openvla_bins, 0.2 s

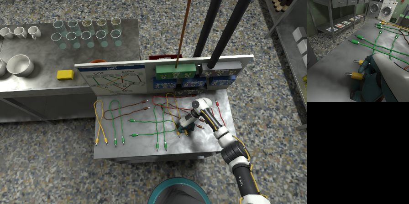R 204 188 1171, 8 74 67, -98 19 -10, 13, tips 17 27 107, 17 67 108, 6 44 74, -10 40 66, -21 39 60. Base. Camera 2003, -1 -36 -93

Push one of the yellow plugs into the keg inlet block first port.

126 128 128 128 128 128 33 128 128 128 128 127 128 128 128 128 128 128 128 128 128 128 128 128 128
